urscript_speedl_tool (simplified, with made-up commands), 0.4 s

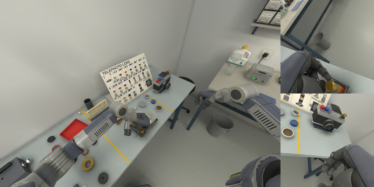R 344 509 410, 0 100 0, -28 0 96, 21, tips 14 29 124, 23 64 125, 7 65 125, -10 40 66, -21 39 60. L 14 626 321, 0 100 0, -98 0 -19, 15, tips 15 -25 124, 16 -64 126, 7 -45 71, -9 -41 63, -22 -40 57. Base. Camera 701, 0 71 71, 100 0 0

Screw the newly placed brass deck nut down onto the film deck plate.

right: speedl(in_tool([0.000, 0.000, 0.000, 0.00, 0.00, 0.00]), a=5)
right: rq_move(199)
right: set_thumb([0.000, 0.000, 0.000])
right: set_index([0.000, 0.000, 0.000])
right: set_middle([0.000, 0.000, 0.000])
right: set_ring([0.000, 0.000, 0.000])
right: set_little([0.000, 0.000, 0.000])
left: speedl(in_tool([0.000, 0.000, 0.000, 0.00, 0.00, 0.00]), a=5)
left: rq_move(255)
left: set_thumb([-0.006, -0.027, -0.005])
left: set_index([0.003, 0.027, -0.008])
left: set_middle([0.000, 0.000, 0.000])
left: set_ring([0.000, 0.000, 0.000])
left: set_little([0.000, 0.000, 0.000])
set_base([0.000, 0.000, 0.000])
